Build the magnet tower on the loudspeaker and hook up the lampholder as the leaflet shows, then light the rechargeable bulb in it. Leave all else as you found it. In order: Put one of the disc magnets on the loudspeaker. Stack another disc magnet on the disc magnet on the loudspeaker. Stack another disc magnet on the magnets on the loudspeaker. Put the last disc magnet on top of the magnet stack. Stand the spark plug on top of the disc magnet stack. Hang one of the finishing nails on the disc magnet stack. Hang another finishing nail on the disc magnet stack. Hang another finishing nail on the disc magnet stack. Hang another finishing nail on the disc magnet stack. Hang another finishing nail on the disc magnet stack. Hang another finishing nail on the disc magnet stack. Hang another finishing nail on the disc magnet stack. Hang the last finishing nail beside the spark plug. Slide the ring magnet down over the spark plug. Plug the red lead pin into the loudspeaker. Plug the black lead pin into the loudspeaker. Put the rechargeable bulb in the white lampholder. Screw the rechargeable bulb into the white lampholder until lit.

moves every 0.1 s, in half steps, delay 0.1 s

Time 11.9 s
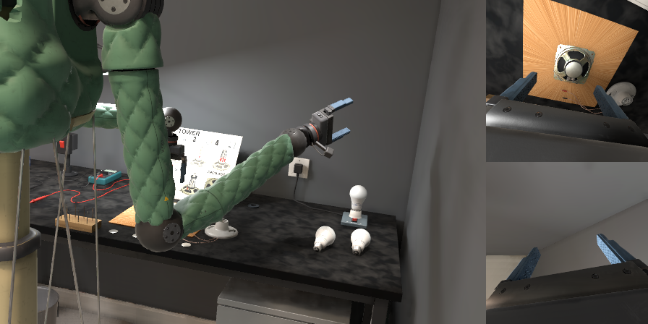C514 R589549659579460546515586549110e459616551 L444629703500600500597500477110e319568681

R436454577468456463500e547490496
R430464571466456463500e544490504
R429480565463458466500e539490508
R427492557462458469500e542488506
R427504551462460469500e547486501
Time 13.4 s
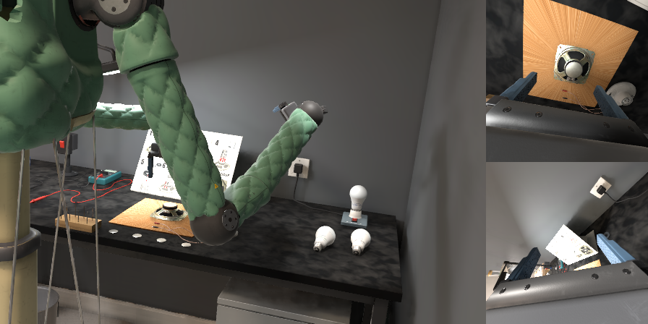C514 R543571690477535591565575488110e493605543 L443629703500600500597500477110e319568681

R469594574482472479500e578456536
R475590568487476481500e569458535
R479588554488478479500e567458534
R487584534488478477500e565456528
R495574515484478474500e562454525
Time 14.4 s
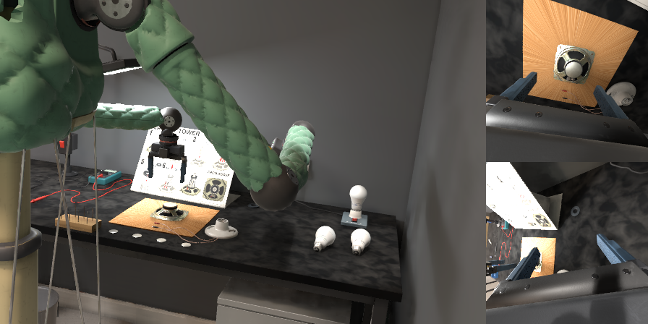C514 R538613704466575557592538504110e526583550 L444629703500600500597500477110e319568681

R522516454474482475500
R525512451475484477500
R527508450476484479500
R530504452476484481500
R528502454476486481500
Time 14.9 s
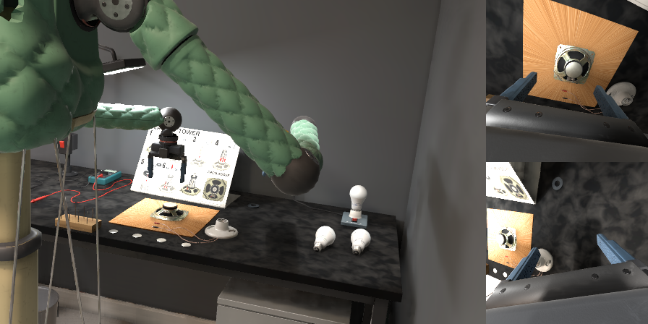C514 R545618693477591534597520513110e538572548 L444629703500600500597500477110e319568681

R527498457479490482500
R529496456481490483500e518478509
R525496457482490485500
R524494460483492487500
R524492464483494487500
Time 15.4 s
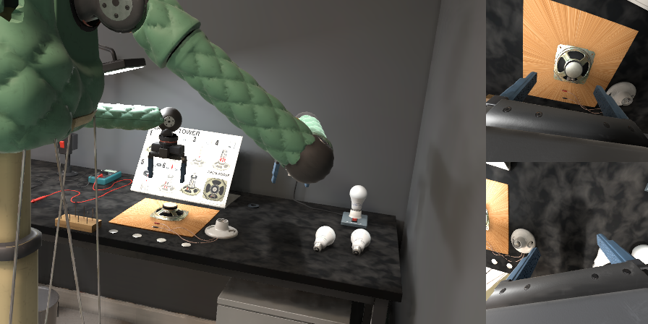C514 R553618682489598515598508520110e545563547 L444629703500600500597500477110e319568681

R522492467485494488500
R518492473488494491500
R515492476491496493500
R514490478491498493500
R509492482492498494500
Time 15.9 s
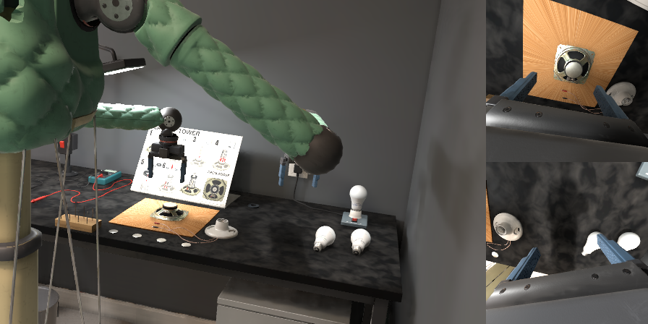C514 R559617674497600504597502524110e549557546 L444629703500600500597500477110e319568681

R506494487494498496500
R505494490
hold
R499496496499500498500
hold
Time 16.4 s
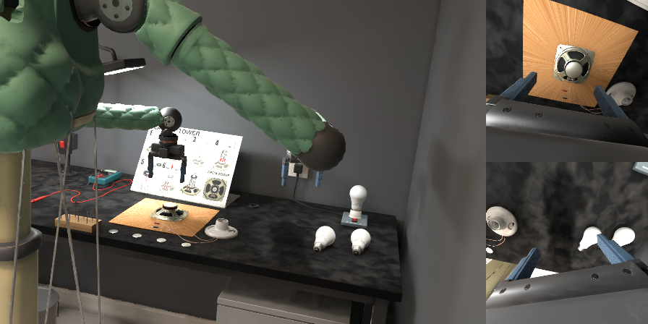C514 R561616672500600500597500525110e550555545 L444629703500600500597500477110e319568681

hold
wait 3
R497494497
R494492496
hold
hold
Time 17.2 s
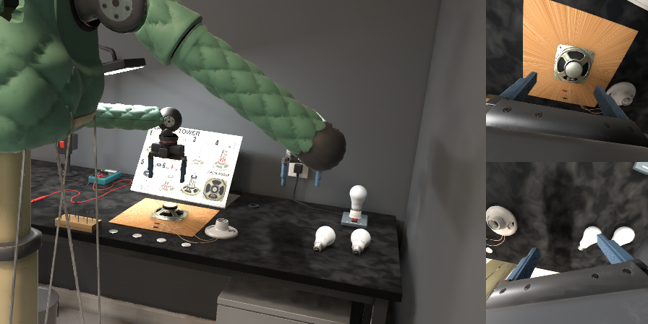C514 R560616672500600500597500525110e550555545 L444629703500600500597500477110e319568681

hold
L507502477500508500460
L517508452500518500460
L527514427500528500460
L532518410500536500460
L538518402500538500468e545510489
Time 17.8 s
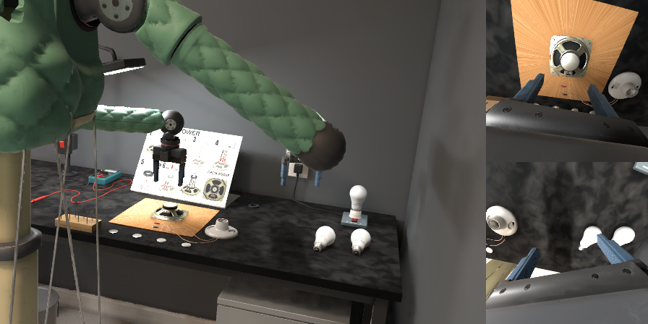C514 R560616672500600500597500525110e550555545 L447631694500600500594500466074e321570679

L538520402500538500500e547508490
L536518403499538498500e549508487
L534518403499538498500e550510485
L536520403500538500500e555510483
L538520402500538500500e559510481
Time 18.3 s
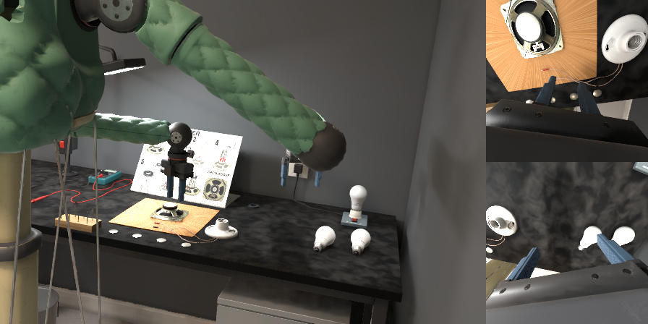C514 R560616672500600500597500525110e550555545 L457637669500600500577500436042e331572676

L536522409500536500500e557508480
L534530410499536498500e557510476
L530548417499526498500e555520468
L524562428500514500500
L516558450
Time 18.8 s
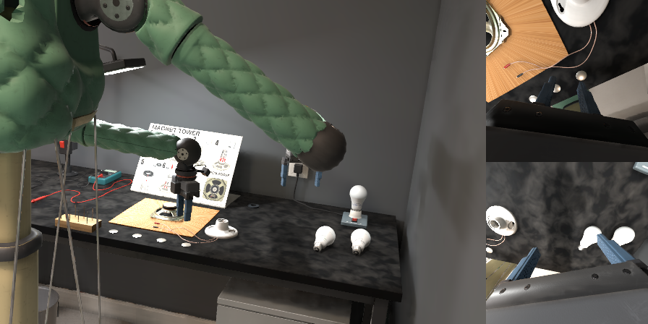C514 R560616672500600500597500525110e550555545 L467646646500600500553500415042e343576671

L509542471
L503526484
R497496499 L501510491
hold
L497498499
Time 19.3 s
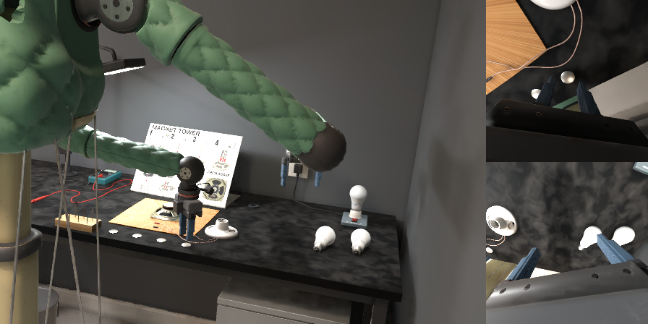C514 R560616672500600500597500525110e550555545 L470656638500600500551500414042e348580664

hold
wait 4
L495496498
L495494498
hold
hold
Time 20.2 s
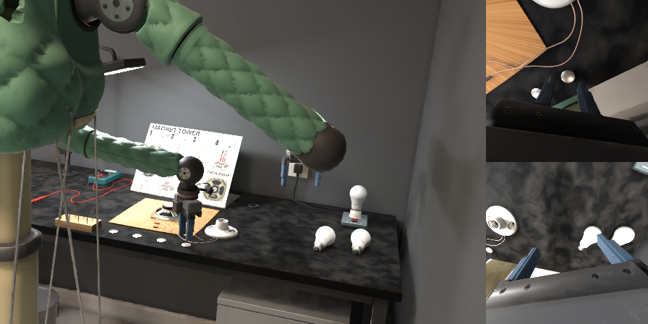C514 R560616672500600500597500525110e550555545 L469656638500600500551500414042e347581665

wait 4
L497500499
L497504499
L499506498
L499506498
L499506498
L499508498
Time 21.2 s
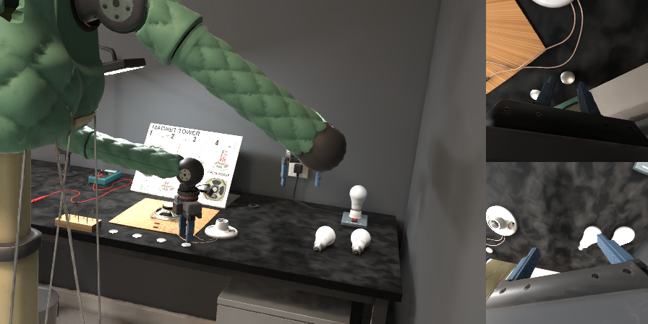C514 R560616672500600500597500525110e550555545 L470658638500600500551500414042e348581664

L499508498
L499506498
L499506498
L499506498
L498508501
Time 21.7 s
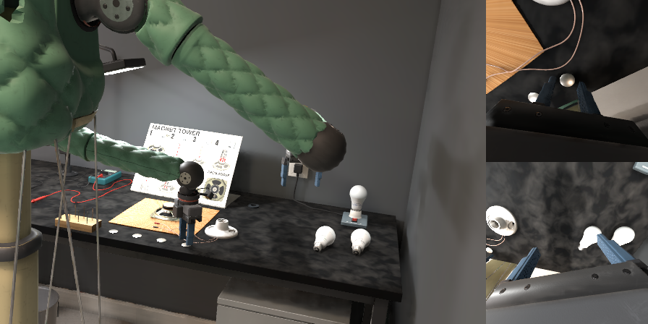C514 R560616672500600500597500525110e550555545 L470660638500600500551500414042e348582663

L498508501
L498506501
L499502498500502500500
L499502498
hold
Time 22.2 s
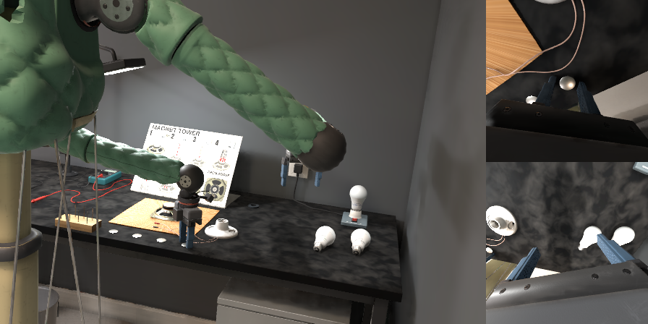C514 R560616672500600500597500525110e550555545 L470663638500600500551500414042e348582662

L497502499
L497496499
hold
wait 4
L496496499502500499460
L496496499502500499460
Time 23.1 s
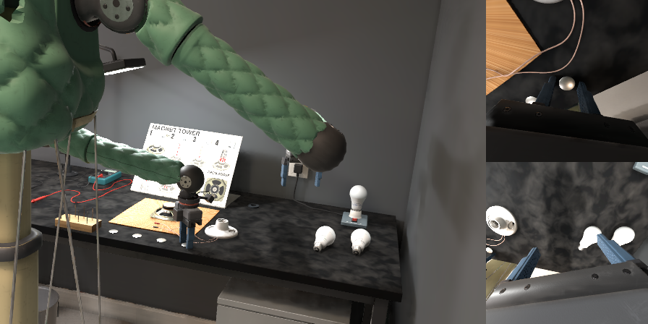C514 R560616672500600500597500525110e550555545 L470663638500600500551500414042e349583662

L498498501501500497460
hold
L497498499500500500500
hold
hold
hold
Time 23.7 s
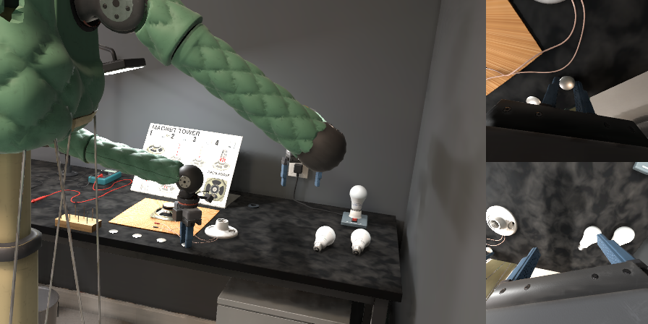C514 R560616672500600500597500525110e550555545 L470663638500600500551500414028e348583662

L497470499
L497442503
L491420522
L481422543e488468538
L471440569e479464543
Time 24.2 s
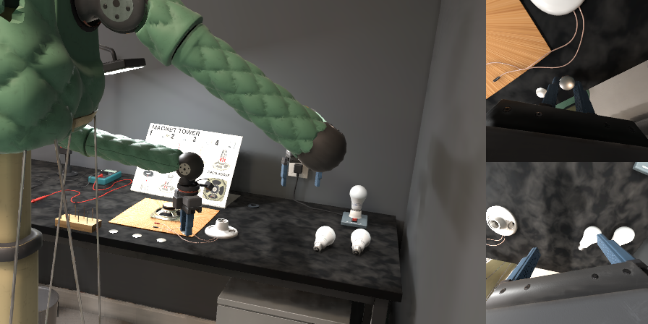C514 R560616672500600500597500525110e550555545 L469651641501600501551500414028e346580665

L467466588e473468539
L462484598498498501500e469472534
L464488597e470474530
L463490600e472472529
L463490600
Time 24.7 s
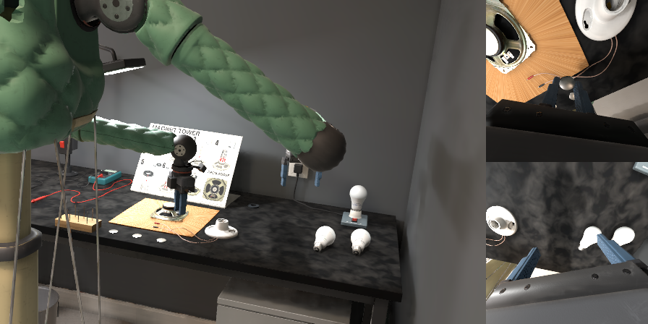C514 R560616672500600500597500525110e550555545 L460644665500600500551500414028e336572676

L462490598
L462490598
L463494600
L465500593e490476520
L472504571
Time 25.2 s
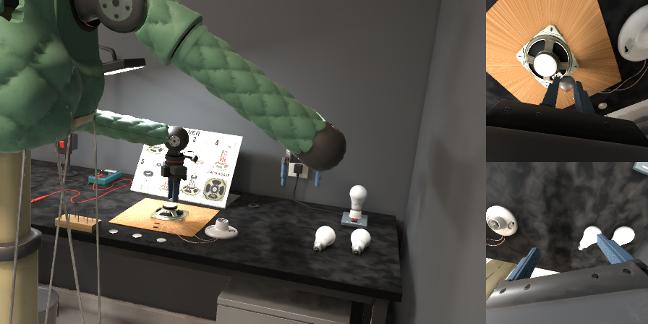C514 R560616672500600500597500525110e550555545 L451643691500600499551499414028e327566682

L480506552
L488506527
L492500513
hold
hold
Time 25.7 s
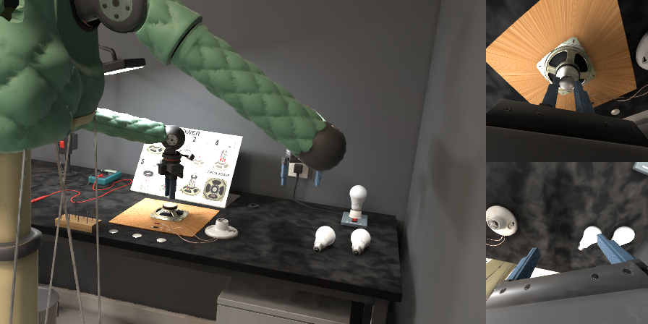C514 R560616672500600500597500525110e550555545 L448645701500600500551500414028e324563685

hold
hold
hold
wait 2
L499496498
hold
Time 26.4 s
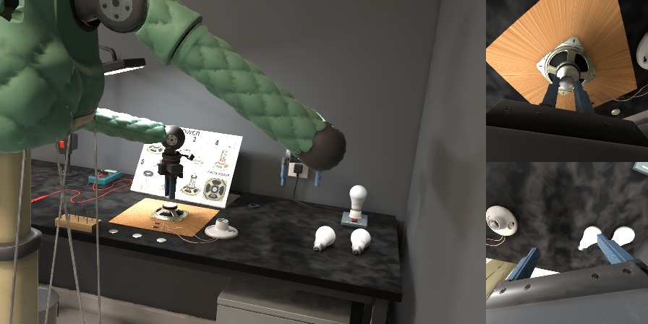C514 R560616672500600500597500525110e550555545 L448645701500600500551500414028e324563685

hold
hold
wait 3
L499514498
L501528496
L499530496
